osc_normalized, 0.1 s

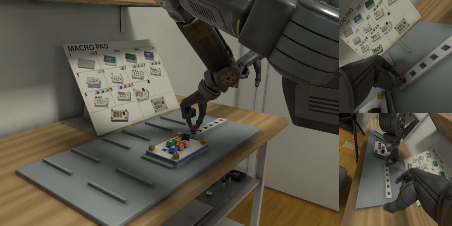R 362 -271 154, 0 0 -100, 57 82 0, 40, tips 12 3 104, 12 75 105, 5 37 62, -8 34 55, -18 32 50. L 433 -76 51, 0 0 -100, -100 0 0, 3, tips 12 -28 104, 13 -51 105, 6 -37 54, -8 -33 50, -17 -32 46. Base. Camera -41 673 361, 58 -76 -30, -79 -61 3

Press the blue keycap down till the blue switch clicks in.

[0.000, 0.000, 0.000, 0.000, 0.000, 0.000, 0.00, 0.000, 0.000, 0.000, 0.000, 0.000, 0.000, 0.000, 0.000, 0.000, 0.000, 0.000, 0.000, 0.000, 0.000, 0.000, -0.009, 0.052, 0.079, 0.000, 0.000, 0.000, 0.99, 0.000, 0.000, 0.000, 0.000, 0.000, 0.000, 0.000, 0.000, 0.000, 0.000, 0.000, 0.000, 0.000, 0.000, 0.000, 0.000, 0.000, 0.000]
